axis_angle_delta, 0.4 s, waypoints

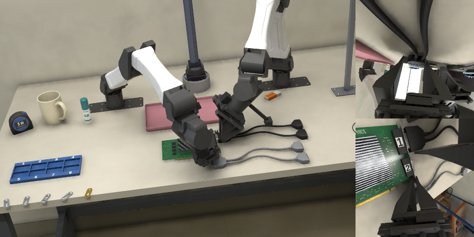R 442 14 19, -15 53 -83, 7 85 53, 7. L 361 47 16, -2 -71 -70, 100 -3 0, 50. Camera 1704 -109 916, -85 1 -52, 8 99 -10

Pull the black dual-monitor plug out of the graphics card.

right position: -0.2 0.0 0.0; rotation: -0.27 0.95 0.18 0.4; gripper: 0.0
left position: 0.2 -0.1 0.0; rotation: -0.52 -0.81 0.28 0.5; gripper: 2.9
